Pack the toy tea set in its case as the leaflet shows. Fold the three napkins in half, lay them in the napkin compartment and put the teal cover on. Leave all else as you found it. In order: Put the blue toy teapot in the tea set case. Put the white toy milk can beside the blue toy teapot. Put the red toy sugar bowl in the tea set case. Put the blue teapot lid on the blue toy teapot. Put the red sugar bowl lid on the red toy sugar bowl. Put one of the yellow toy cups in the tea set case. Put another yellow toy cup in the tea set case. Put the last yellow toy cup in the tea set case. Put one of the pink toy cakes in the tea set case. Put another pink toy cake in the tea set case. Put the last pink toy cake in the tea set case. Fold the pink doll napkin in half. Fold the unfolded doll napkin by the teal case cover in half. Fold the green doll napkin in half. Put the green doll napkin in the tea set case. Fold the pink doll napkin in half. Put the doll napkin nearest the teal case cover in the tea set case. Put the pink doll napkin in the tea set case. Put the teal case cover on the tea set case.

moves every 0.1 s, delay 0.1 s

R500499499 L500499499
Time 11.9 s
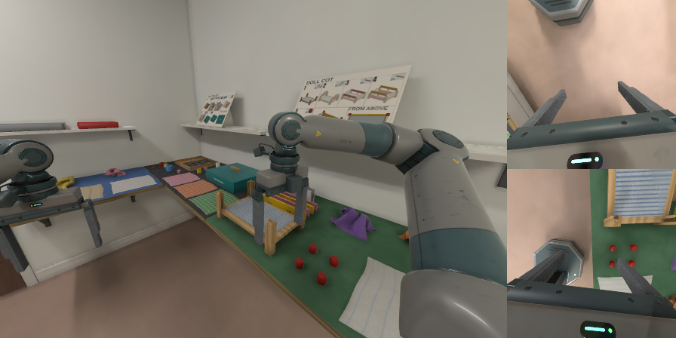C517 R518574346500600500584500555128e601521345 L375588341500600500416500445128e361539259 E466518

E510503
E535511
E569522
E598532
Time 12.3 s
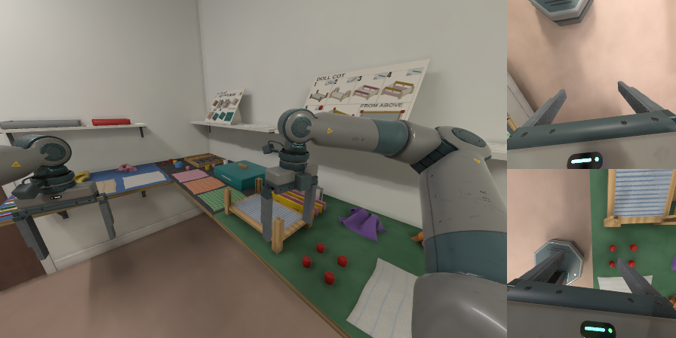C519 R527573344500600500588500548128e610520337 L384587350500600500412500452128e364539270 E471519

E614537
E610536
E588528
E554517
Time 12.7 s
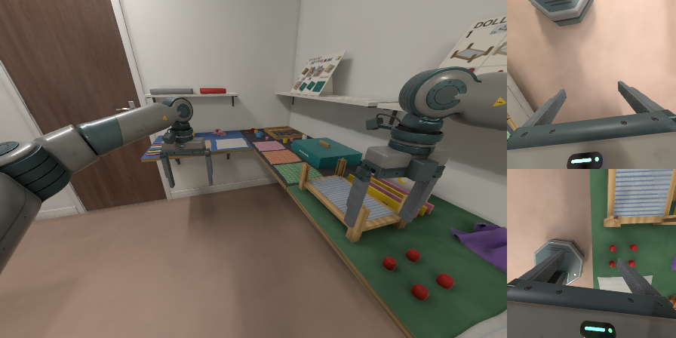C527 R576570320500600500600500503128e647517276 L451584389500600500400500496128e397535326 E497528

hold
hold
hold
hold
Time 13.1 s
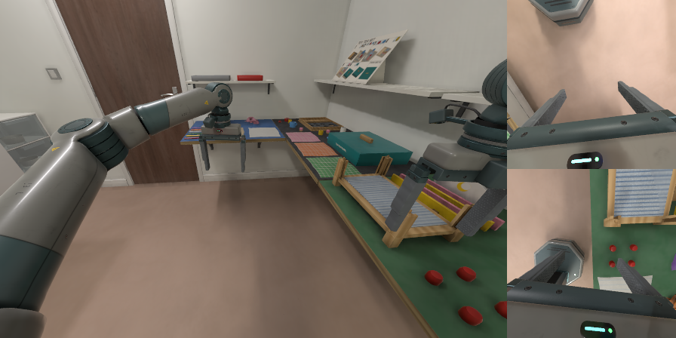C530 R588569309500600500599500490128e652516256 L473583394500600500400500510128e411534339 E505530

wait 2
E498503
E484521
E460551
E434585
E416608
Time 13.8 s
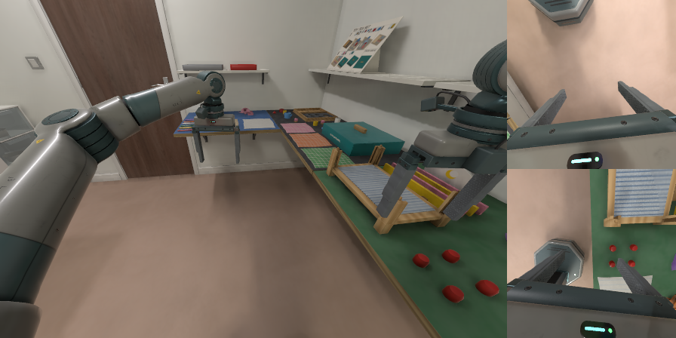C534 R583567314500600500600500496128e651514265 L464581393500600500400500504128e405533334 E502534

E411615
E422602
E445572
hold
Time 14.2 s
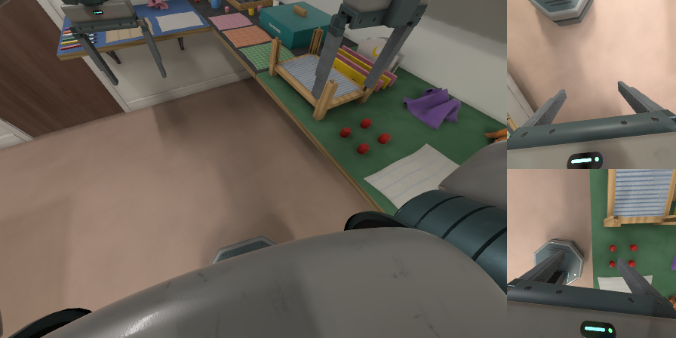C561 R548559344500600500595500531128e628506322 L409573377500600500405500469128e374524301 E481561

hold
hold
hold
hold
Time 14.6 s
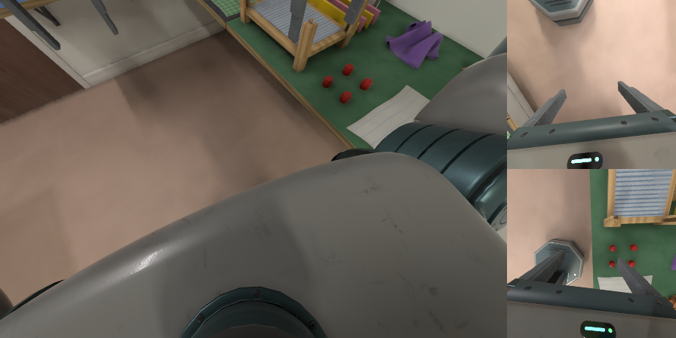C568 R536557351500600500591500541128e619504337 L395571369500600500409500459128e368522290 E475569

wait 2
E508489
E527464
E552431
E572405
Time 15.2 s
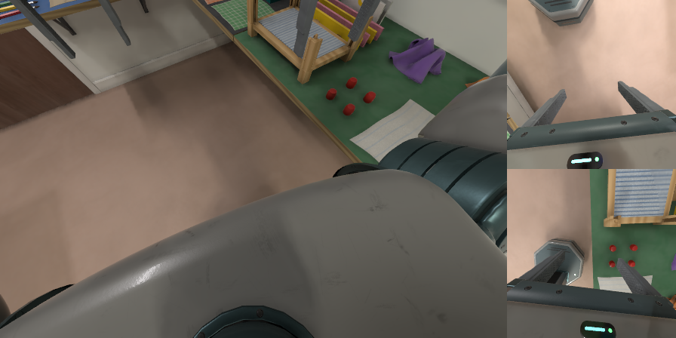C564 R543558347500600500594500535128e624505328 L403572374500600500406500465128e371523297 E478564

E580396
E571407
E549437
hold
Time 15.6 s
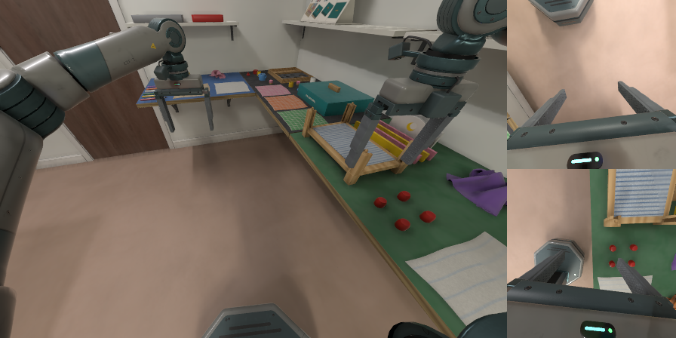C540 R575565322500600500600500504128e647512279 L450579390500600500400500496128e396531327 E497540

hold
hold
hold
hold
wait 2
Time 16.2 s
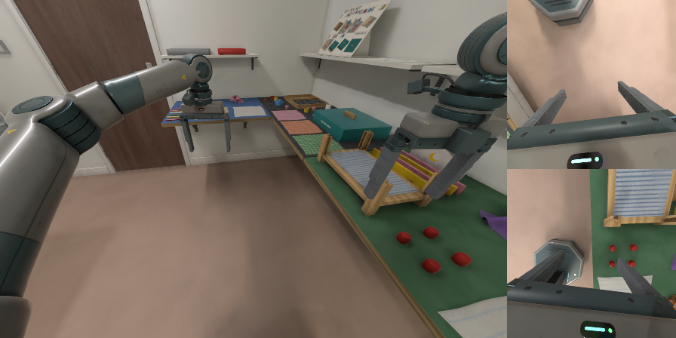C536 R581567317500600500600500498128e650514269 L460581392500600500400500501128e402532332 E500536

R499496499 L499496499
R499490499e499491502 L499490499e501492501
R499482499e499482502 L499482499e501484501
R499474499e499475502 L499474498e501476501
R499468498e498473502 L499469498e503473501
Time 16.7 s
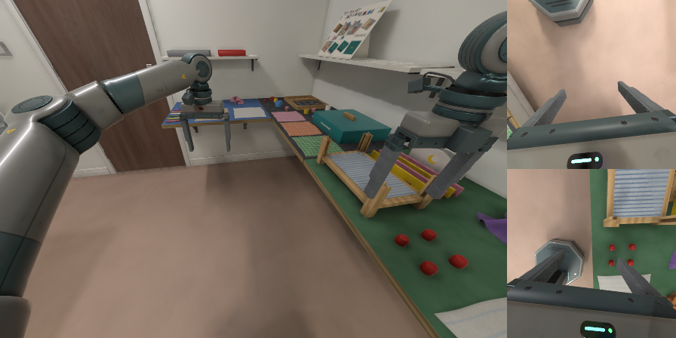C536 R581566316500600500600500498128e649515269 L460581392500600500400500501128e402533332 E500536

R499469499e498473502 L499470499e503474501
R499471499e498474502 L500471499e503475501
R499474499e499475502 L500474499e502476501
R499475499e499475502 L499475499e502476501
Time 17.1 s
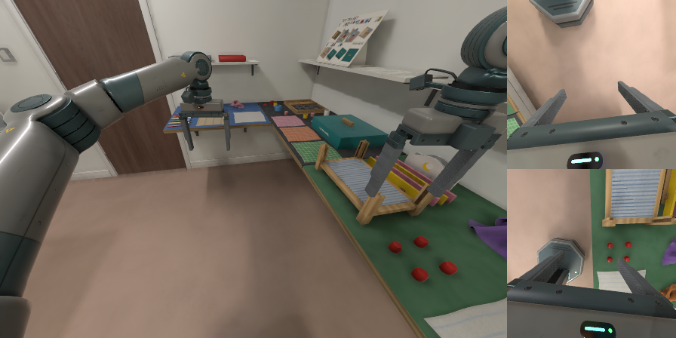C536 R581565316500600500600500498128e649514269 L460579392500600500400500501128e402533332 E500536

R499475499e499475502 L499475499e502476501
R499475499e499476502 L499475499e502477501
R499475499e499476502 L499475499e502477501
R499476499e499476502 L499476499e502478501
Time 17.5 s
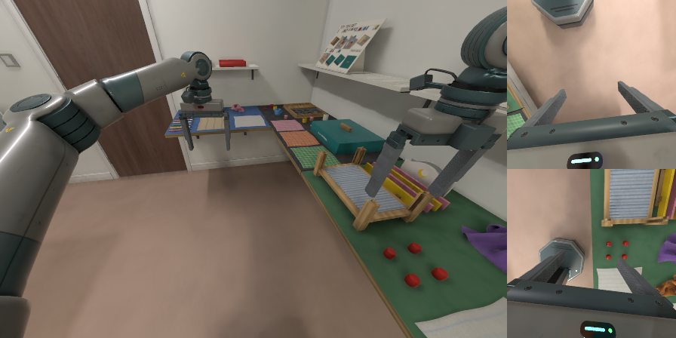C536 R581565316500600500600500498128e649514269 L460579392500600500400500501128e402532332 E500536

R499480499e500478502 L499479499e501480501
R499486499e500483502 L499486499e500485501
hold
hold
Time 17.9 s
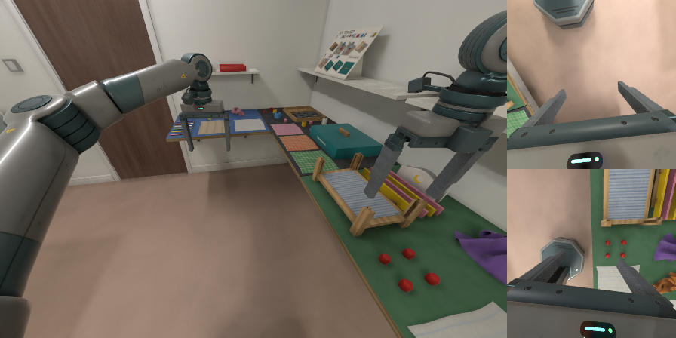C536 R581566317500600500600500498128e649514269 L460580392500600500400500501128e402532332 E500536

hold
hold
hold
hold
B502501499
